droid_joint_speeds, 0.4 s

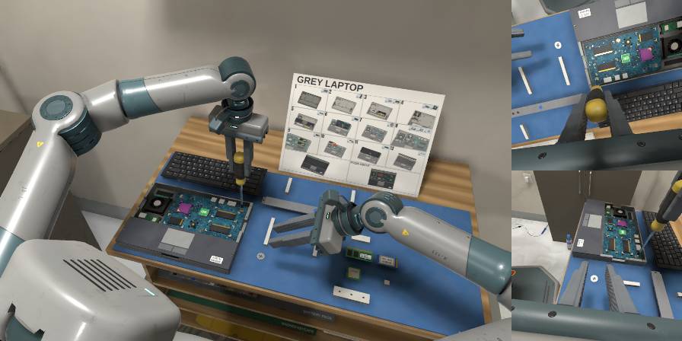R joints 84 75 -87 131 -66 42 -35, 467 -183 940, 15 78 -61, 98 -19 -1, 32. L joints 105 3 -90 75 104 -94 -123, 620 -81 1003, -1 0 -100, 27 96 0, 29. Torso joints 608. Base. Camera -56 -180 1696, 69 6 -72, 8 -100 0

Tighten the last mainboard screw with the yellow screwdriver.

[0.00, 0.00, 0.00, 0.00, 0.00, 0.00, 0.00, 0.75, 0.09, 0.01, -0.14, 0.03, 0.11, 0.10, 1.99, 0.85, 0.000, 0.000, 0.000, 0.000]
